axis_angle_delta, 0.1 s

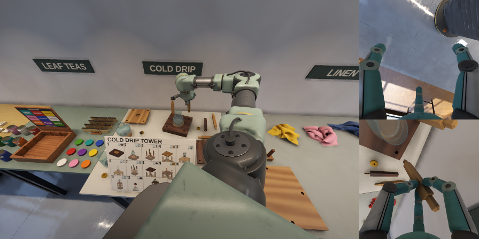R 401 -692 227, 15 -57 -81, 30 -75 59, 14, tips 0 -11 144, 16 7 145, -15 7 146. L 96 538 373, 0 0 -100, 0 -100 0, 142, tips 0 82 147, 71 -41 147, -71 -41 147. Base. Head -57 43. Camera 69 -70 698, 40 -61 -69, -84 -55 0

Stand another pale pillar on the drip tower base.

right position: -0.9 -0.5 -3.7; rotation: 0.71 -0.27 -0.65 6.5; gripper: 0.0; thumb: 0.0 0.1 0.0; index: -1.6 -0.3 -0.8; middle: 1.8 -0.2 -0.8
left position: 0.0 0.0 0.0; rotation: -0.99 0.11 0.00 0.1
base: 0.0 0.0 0.0
